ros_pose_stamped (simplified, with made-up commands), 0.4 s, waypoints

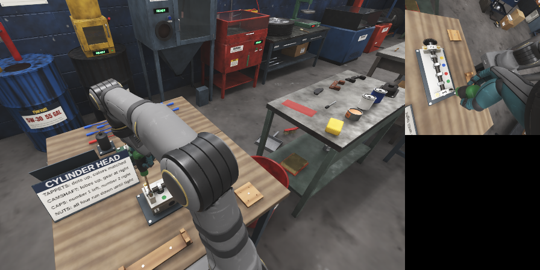R 452 51 311, 33 18 -93, -81 -45 -38, 30, tips 13 18 104, 20 61 105, 5 61 105. Base. Camera 10 113 753, 64 -41 -65, -54 -84 0
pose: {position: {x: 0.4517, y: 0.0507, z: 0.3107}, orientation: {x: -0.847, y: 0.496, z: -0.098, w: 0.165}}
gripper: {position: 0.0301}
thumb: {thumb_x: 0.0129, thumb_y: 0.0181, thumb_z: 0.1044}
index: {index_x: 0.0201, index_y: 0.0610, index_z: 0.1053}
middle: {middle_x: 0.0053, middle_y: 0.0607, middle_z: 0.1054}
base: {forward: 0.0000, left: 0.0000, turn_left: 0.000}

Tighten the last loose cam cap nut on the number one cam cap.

pose: {position: {x: 0.4518, y: 0.0505, z: 0.3106}, orientation: {x: -0.828, y: 0.527, z: -0.104, w: 0.163}}
gripper: {position: 0.0154}
thumb: {thumb_x: 0.0145, thumb_y: 0.0316, thumb_z: 0.1016}
index: {index_x: 0.0191, index_y: 0.0540, index_z: 0.1041}
middle: {middle_x: 0.0051, middle_y: 0.0523, middle_z: 0.1030}
base: {forward: 0.0000, left: -0.0001, turn_left: 0.000}
